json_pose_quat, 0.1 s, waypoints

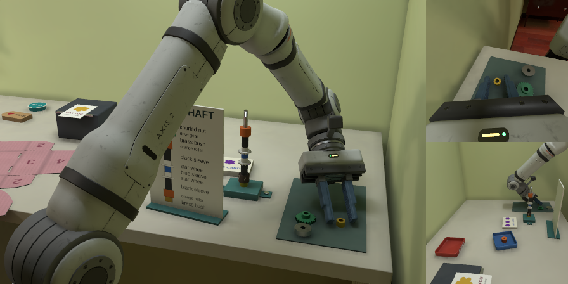R 504 -199 21, -59 -49 -64, -64 77 0, 31. Camera -267 -440 483, 77 51 -38, 56 -83 0
{"arm": {"position": [0.504, -0.199, 0.021], "rotation": [0.399, 0.307, -0.852, 0.145], "gripper": 0.031}}

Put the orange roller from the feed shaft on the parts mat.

{"arm": {"position": [0.503, -0.199, 0.022], "rotation": [0.398, 0.307, -0.852, 0.144], "gripper": 0.036}}
